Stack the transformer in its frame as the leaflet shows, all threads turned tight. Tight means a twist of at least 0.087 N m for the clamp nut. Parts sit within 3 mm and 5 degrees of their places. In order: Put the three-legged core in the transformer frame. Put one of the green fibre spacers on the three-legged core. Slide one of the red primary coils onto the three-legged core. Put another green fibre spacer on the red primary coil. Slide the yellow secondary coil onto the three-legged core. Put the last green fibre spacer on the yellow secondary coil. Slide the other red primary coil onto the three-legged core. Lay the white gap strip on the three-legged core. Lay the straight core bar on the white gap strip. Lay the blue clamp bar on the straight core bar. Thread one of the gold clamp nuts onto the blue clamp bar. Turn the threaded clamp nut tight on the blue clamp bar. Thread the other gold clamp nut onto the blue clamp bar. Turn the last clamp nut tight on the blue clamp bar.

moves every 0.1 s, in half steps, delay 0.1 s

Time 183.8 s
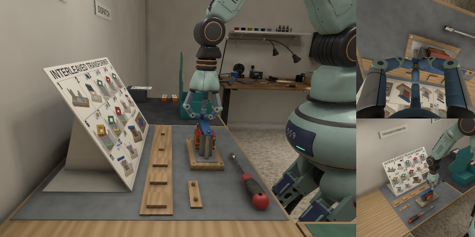C518 R520553413500600500498500400013t500486633i513507633m487507633e573420423

R500500502500392500500
R500500500500398500500
R500500498502416500500
R500500500502434500500
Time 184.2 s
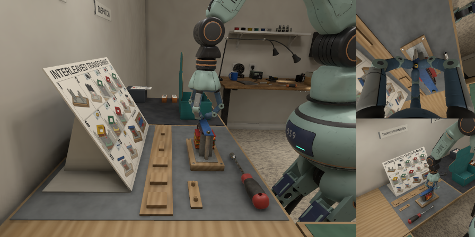C518 R520552413500600500568500427013t500486633i513507633m487507633e572420423

R500500500500464500500
hold
hold
R500500500500500500500
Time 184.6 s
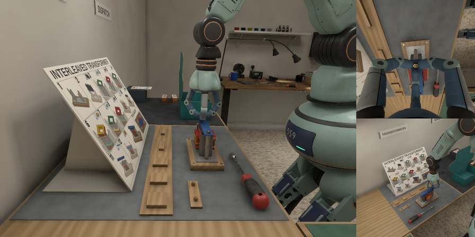C518 R520552413500600500583500444013t500486633i513507633m487507633e572420423

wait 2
R500500500500502500500t500505500i495497500m505497500
hold
R500500500500504500500t500505500i495497500m505497500
R500500500500508500500t500505500i499499499m505497499
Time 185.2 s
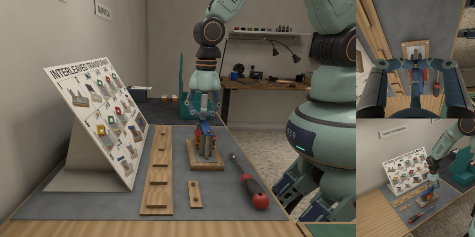C518 R520552413500600500583500444006t500489633i510506633m490505633e572420423

R500500500500526500500t500503498i495497496m505497496
R500502500500548500500t500503497i494497495m505497495
R500502500500574500500t500503496
R500502500500594500500i493496495m506497495
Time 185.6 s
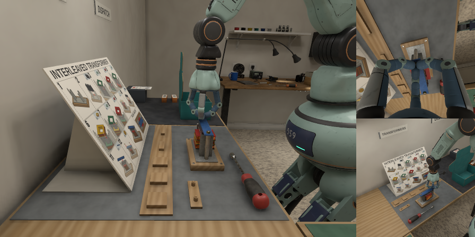C518 R520552413500600500565500424004t500490633i509505633m491504633e573420423

R500502500500604500500t500505496m507497494
R500502500500606500500i492496495m508496494
R500500500500606500500t500506496i492495494
R500500500500606500500i491495493m509496493
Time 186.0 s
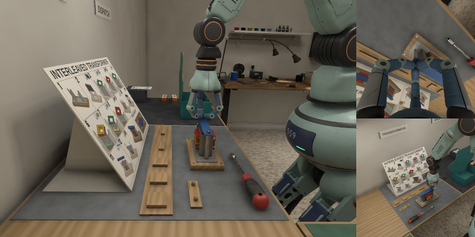C518 R520552413500600500493500400005t500490633i509505633m491504633e573420423

R500500500500606500500t500507495i490495493m510495492
R500500500500606500500i490494493m511495492
R500500500500606500500t500508494i489494492m511495491
R500500500500606500500m512494491
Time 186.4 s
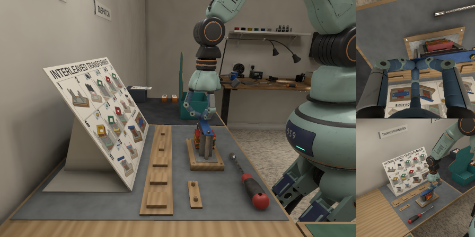C518 R520552413500600500424500435005t500490633i509505633m491504633e572420423

R500500500500608500500t500509493i488493491m513494490
R500500500500606500500i487493490m513493489
R500500500500606500500
R500500498500604500500t500511492i486492489m515493488
